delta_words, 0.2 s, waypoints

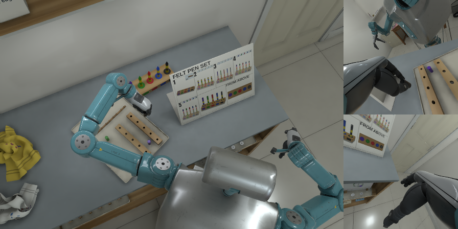R 501 1247 369, 0 100 0, 39 0 92, 96, tips 15 -12 123, 21 106 124, 4 106 125. L -120 1235 514, 5 100 -3, -92 6 38, 2, tips 15 -34 123, 16 -59 125, 6 -45 63. Base. Camera 1384, 0 93 38, 100 0 0

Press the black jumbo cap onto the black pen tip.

R right 0 tipaway 0 L right 34 up 21 away 95 tipaway 1 ccw 17 close 2t502484494i502516494m500501501 B500500500
